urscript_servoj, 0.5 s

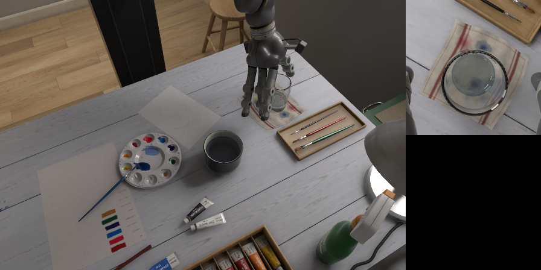R joints -22 43 7 121 30 -9 62, 542 255 68, 34 18 -92, 47 -88 0, 152, tips 0 -91 176, 30 124 158, 0 89 178, -30 123 158. Torso joints 798. Camera 965 -186 692, -51 24 -83, 46 89 -2
servoj([-0.3811, 0.7532, 0.1143, 2.1134, 0.5169, -0.1522, 1.0764])
rq_move(0)
set_thumb([0.000, -0.091, 0.176])
set_index([0.030, 0.124, 0.158])
set_middle([0.000, 0.089, 0.178])
set_ring([-0.030, 0.123, 0.158])
set_torso([0.798])

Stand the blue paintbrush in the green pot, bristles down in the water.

servoj([-0.5082, 0.5499, -0.0644, 2.1732, 0.5442, 0.0409, 1.0538])
rq_move(58)
set_thumb([0.000, -0.073, 0.176])
set_index([0.030, 0.124, 0.157])
set_middle([0.000, 0.066, 0.178])
set_ring([-0.030, 0.124, 0.157])
